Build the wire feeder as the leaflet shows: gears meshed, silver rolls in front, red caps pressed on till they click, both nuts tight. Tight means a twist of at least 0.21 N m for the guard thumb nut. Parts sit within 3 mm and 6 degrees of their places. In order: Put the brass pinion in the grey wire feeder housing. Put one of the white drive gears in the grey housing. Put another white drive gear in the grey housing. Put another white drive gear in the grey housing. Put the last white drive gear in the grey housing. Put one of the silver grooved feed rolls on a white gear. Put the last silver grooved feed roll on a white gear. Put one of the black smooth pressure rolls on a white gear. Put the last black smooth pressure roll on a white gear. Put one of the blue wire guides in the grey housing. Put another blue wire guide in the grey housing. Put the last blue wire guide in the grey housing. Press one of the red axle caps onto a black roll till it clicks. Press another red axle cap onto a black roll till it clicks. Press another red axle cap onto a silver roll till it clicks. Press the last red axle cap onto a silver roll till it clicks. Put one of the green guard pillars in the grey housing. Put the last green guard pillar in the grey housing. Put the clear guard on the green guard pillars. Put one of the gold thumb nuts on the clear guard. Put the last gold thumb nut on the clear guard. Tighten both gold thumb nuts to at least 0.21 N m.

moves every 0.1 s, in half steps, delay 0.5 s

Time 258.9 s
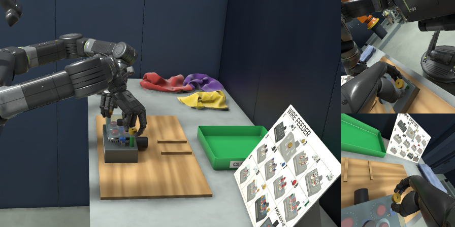C522 R479657603500600500592500460032t515523625i524570626m506570626r490542557l478541552e449592533 L455657640500600500507500600031t515476625i524430626m507431626r490458556l478459552e402616716

R498498498500418500500r500500502 L497498497500412498500e505458487
R500498498502418500500l500500502 L498498498500410500500r500500502l501500502
R500498498502416500500r500500501 L500496498500410500500r500500502e537456463
R500500498502416500500l501500501 L500498498500410500500
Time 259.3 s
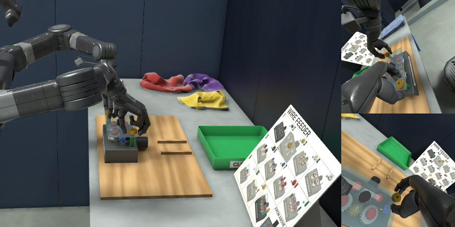C522 R479657603500600500597500525034t515522624i524572626m506571626r490541563l479540556e447596516 L455657640500600500440499580035t515478624i524428625m507428625r490459562l478460556e394609721

R500498500502416500500e511562494 L498498498500408500500l500501501
R500498500502412500500e520586510 L498498500502404500500
R498498500500406500500 L498498500502400500500
R498498498500404498500 L498498500502396500500e566470410
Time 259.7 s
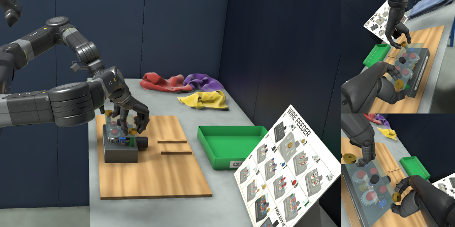C522 R479657603500600500567500574034t515522625i524572626m506571625r490541565l478539559e446603507 L455657640500600500405500530034t515478624i523429625m507429625r490459565l479460558e397601717

R498498500500400498500t500506500i500494500m500496501 L496498499502392502500t500495500i500504500m500505500e558470408
R498498502500400500500 L496498499502392502500e540446398
R495498503500416500500t500506500i500493500m500495500 L496498499502410500500t500495500i500504500m500505500e518432408
R496498501500454500500t500505500m500494500 L498496500502448500500t500495500i500504500m500505500e503448439
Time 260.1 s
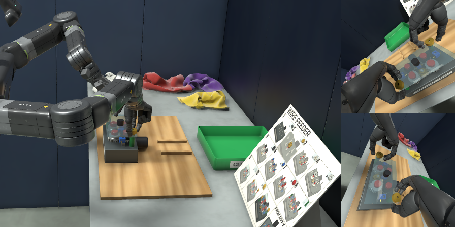C522 R479657603499600500513500599034t515522625i524572626m506571625r490541566l479540559e449616508 L455657640500600500406500466034t515478624i523429625m507429625r490459566l479461560e409594704

R496498499500484498500t500500499i500499500m500494500 Lt500499500i500504500m500505500
Rt500503499i499497499m500499499 L498498500500496502500i500504500m500501500
R500498500498516500500t501510497i499494498m500496497r500500499l500500499 L498498500500518500500i500504500e492494509
R500498498498554500500t501516496i499492498m500495497r500500497l500500497 L498498500500558500500i500505500
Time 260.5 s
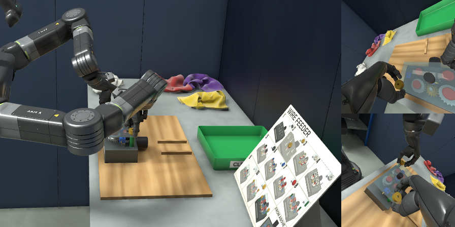C522 R479657603500600500447500585025t515527625i524567626m506568626r490541566l479540559e454621522 L455657639500600500453500412027t515475625i523432625m507433625r490459566l479461560e417584685

R498498498500586500500m500494498 L496498499500592500500t501492498i500502499m500505498l500500499
R498498500500600500500t501515496i498491498m500493498r500500497 L496498499500606500500t501485496i499503498m499508497r500500497l501500497
R498498500500602500500t502516496i498490497m500491497r500500497l501501498e473468435 L496498499500610500500t501480494i499506497m499510496
R500498500500598498500t503517494i498489496m500490496l501501498 L498498502500604500500i499508497m499510496r500500497l501499497
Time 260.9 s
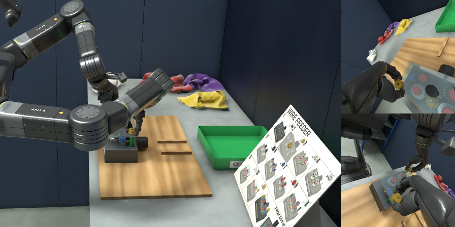C522 R479657603500600501437500577022t515527624i524564626m506565626r490541566l479540559e454621523 L455657640500600500466500406024t515474625i524436625m507435626r490459566l479461560e417581683

R500498500500594498500r500500497l501501498 L500496502498600500500t500482495i499508498r500500497l501499497
R500498500502592500500l500500498 L500496502498598500500t499482495
R498498498500588500500t503518495i498490497r500501497l500500498 L500496502498594500500r500500497l500500498e443544566
R498496498500584500500e505484515 L500498500500590498500r500500497l500500498
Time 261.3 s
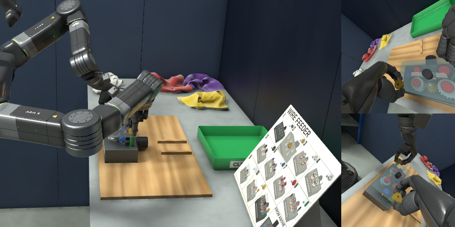C522 R479657603500600499489500599020t514530624i524564626m506565625r490541562l479540556e449618509 L455657639500600500417500444021t516472624i524437625m506436625r490459564l479461558e408584698

R498496498500578500500r500501498l500501498 L500496500498584498500
R500498498500576500500 L500496500498582500500t498482495r500499497l500499498
R498498498500576500500m499491497r500501498 L502496500498580500500
R498498498500576500500t502514496i498491498m499493498 L502496500500580500500
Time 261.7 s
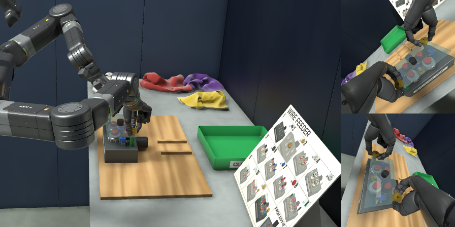C522 R479657603500600500552500585020t515529624i524563625m507565625r490541559l479541554e447609506 L455657639499600500401499511019t517471624i524437625m505436625r490460561l479460555e396593714

R498498498500580500500t502512497i498492498m499494498 L502496500500586500500t497482494r499499499l500499499e532586503
R500498498498588500500r499501499e513468583 L502498500500594500500e549598492
R500498498498594500500t502513496 L502498500498600502500
R499498496498600500500t503516495i498491497m500493497e507472593 L502496498500606502500
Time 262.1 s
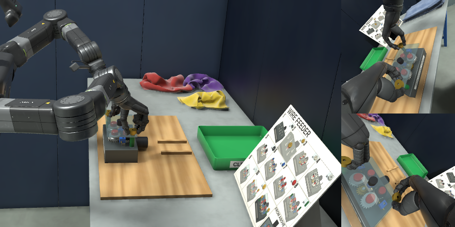C522 R479657603500600500589500546020t515530624i524564625m507565625r490542557l478541551e449607513 L455657639500600501424500564019t517471624i524437625m505436625r491459558l479460552e392600719

R499498496500600502500t505518495i498491497m500492497e496458595 L502496498500608502500
R497498495500600502500t506519494i498491497m500491496e488448596 L501496496500610500500
R497496495500584500500t508519494e484458576 L501496496498592500500t496484495i498510497m501510497r500499499
R495496493498548500500 L501496496500550502500
